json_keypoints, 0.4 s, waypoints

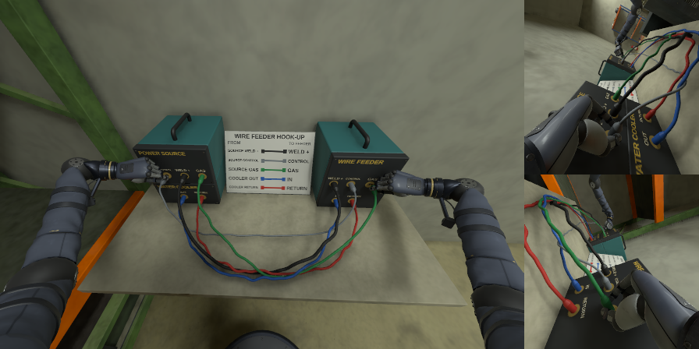R 583 -423 157, 59 35 -73, 1 90 44, 5, tips 17 32 124, 16 58 125, 7 45 62, -10 43 56, -22 41 51. L 610 376 182, 48 -38 -79, 2 91 -42, 6, tips 16 -32 124, 16 -60 125, 7 -45 63, -10 -43 56, -22 -41 51. Base. Head 0 42. Camera 132 0 636, 74 0 -67, 0 -100 0
{"right": {"points": [512.0, -465.0, 244.3, 582.5, -434.1, 151.4, 582.6, -411.8, 162.3], "thumb": [17.3, 31.5, 123.9], "index": [16.1, 57.6, 125.3], "middle": [6.7, 45.1, 62.3], "ring": [-10.2, 42.7, 55.8], "little": [-21.8, 41.4, 50.7]}, "left": {"points": [552.2, 421.4, 276.7, 610.6, 387.7, 176.6, 610.1, 364.4, 187.4], "thumb": [15.9, -31.6, 124.1], "index": [15.6, -59.6, 125.5], "middle": [7.0, -44.9, 62.6], "ring": [-10.3, -42.6, 56.2], "little": [-21.9, -41.4, 51.0]}, "base": [0.0, 0.0, 0.000], "head": [0.001, 0.733]}

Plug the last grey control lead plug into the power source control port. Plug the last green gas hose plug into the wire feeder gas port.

{"right": {"points": [515.0, -464.5, 243.9, 585.6, -431.5, 152.0, 585.7, -413.5, 160.8], "thumb": [16.3, 60.6, 111.8], "index": [21.8, 28.6, 111.2], "middle": [6.7, 45.1, 62.2], "ring": [-10.5, 42.6, 55.8], "little": [-21.4, 41.4, 50.7]}, "left": {"points": [554.6, 422.3, 276.1, 613.0, 386.1, 177.3, 612.7, 368.0, 185.7], "thumb": [18.1, -61.2, 112.0], "index": [21.2, -30.5, 111.1], "middle": [6.9, -44.9, 62.5], "ring": [-10.7, -42.1, 56.0], "little": [-21.4, -41.4, 50.8]}}
